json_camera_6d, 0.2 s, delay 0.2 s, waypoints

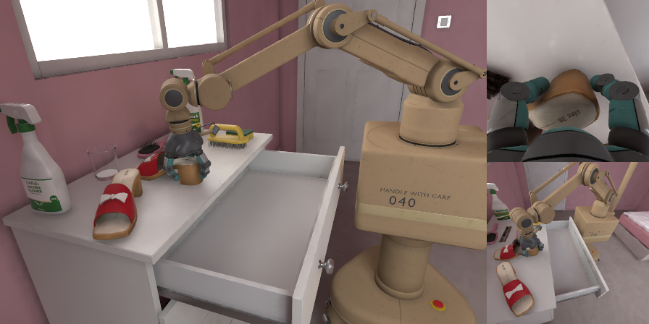R -155 20 885, 9 88 47, 2 47 -88, 65, tips 0 -40 121, 40 23 121, -36 21 121. Camera 534, -5 -92 -38
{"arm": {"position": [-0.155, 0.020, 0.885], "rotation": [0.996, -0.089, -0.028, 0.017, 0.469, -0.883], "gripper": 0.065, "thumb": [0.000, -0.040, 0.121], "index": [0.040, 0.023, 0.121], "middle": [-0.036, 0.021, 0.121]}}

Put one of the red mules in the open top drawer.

{"arm": {"position": [-0.154, 0.011, 0.880], "rotation": [0.996, -0.085, -0.034, 0.010, 0.466, -0.885], "gripper": 0.045, "thumb": [0.000, -0.021, 0.110], "index": [0.010, 0.006, 0.103], "middle": [-0.010, 0.007, 0.104]}}
